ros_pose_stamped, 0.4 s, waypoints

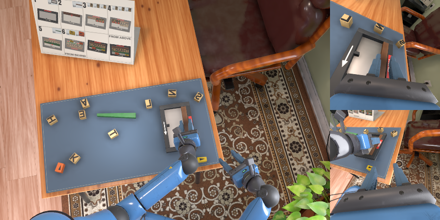R 490 -172 850, 53 63 -57, 76 -65 0, 46. L 596 16 791, 81 21 -55, 40 -88 26, 26. Base. Camera 170 -10 2211, 31 8 -95, 27 -96 0
right_pose: {position: {x: 0.4900, y: -0.1724, z: 0.8498}, orientation: {x: -0.805, y: -0.372, z: -0.419, w: 0.195}}
right_gripper: {position: 0.0462}
left_pose: {position: {x: 0.5960, y: 0.0156, z: 0.7907}, orientation: {x: 0.846, y: 0.245, z: 0.474, w: 0.014}}
left_gripper: {position: 0.0261}
base: {forward: 0.0000, left: 0.0000, turn_left: 0.000}

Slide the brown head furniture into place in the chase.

right_pose: {position: {x: 0.4897, y: -0.1721, z: 0.8494}, orientation: {x: -0.806, y: -0.369, z: -0.421, w: 0.192}}
left_pose: {position: {x: 0.5955, y: 0.0175, z: 0.7907}, orientation: {x: 0.847, y: 0.244, z: 0.471, w: 0.013}}
base: {forward: -0.0006, left: 0.0002, turn_left: 0.000}
